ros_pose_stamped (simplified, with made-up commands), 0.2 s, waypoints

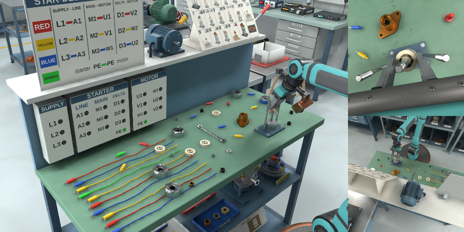R 496 -77 131, 42 1 -91, 2 -100 0, 43. Base. Camera -304 1097 811, 70 -53 -48, -60 -80 2
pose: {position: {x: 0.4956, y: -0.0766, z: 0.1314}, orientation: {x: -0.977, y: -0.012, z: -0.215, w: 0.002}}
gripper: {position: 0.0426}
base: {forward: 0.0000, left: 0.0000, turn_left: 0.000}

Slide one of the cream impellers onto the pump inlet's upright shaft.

pose: {position: {x: 0.4952, y: -0.0769, z: 0.0884}, orientation: {x: -0.977, y: -0.012, z: -0.214, w: 0.002}}
gripper: {position: 0.0368}
base: {forward: 0.0001, left: 0.0000, turn_left: 0.000}
